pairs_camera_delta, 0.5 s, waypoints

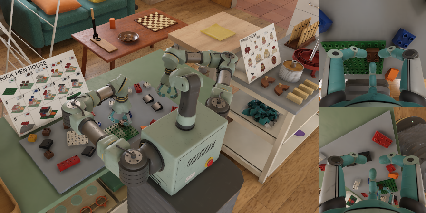R 44 -57 1623, -6 76 65, -18 63 -75, 32, tips 0 -24 133, 21 12 133, -20 12 132. L -191 79 1563, -6 76 64, 32 -60 74, 31, tips 0 23 132, 20 -12 132, -20 -12 132. Base. Camera 1965, 6 -76 -65

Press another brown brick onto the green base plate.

R: position x=+0 y=+0 z=+0 rotation rx=+0.1 ry=+0.4 rz=+0.5 thumb thumb_x=+0 thumb_y=+1 thumb_z=+0 index index_x=+0 index_y=+0 index_z=+0 middle middle_x=+0 middle_y=+0 middle_z=+0 | L: position x=-24 y=-20 z=-20 rotation rx=+0.3 ry=-0.4 rz=-0.7 grip=+1 thumb thumb_x=+0 thumb_y=+1 thumb_z=+1 index index_x=+0 index_y=+0 index_z=+0 middle middle_x=+1 middle_y=+0 middle_z=+0 | base forward=+1 left=-1 turn_left=+0.0
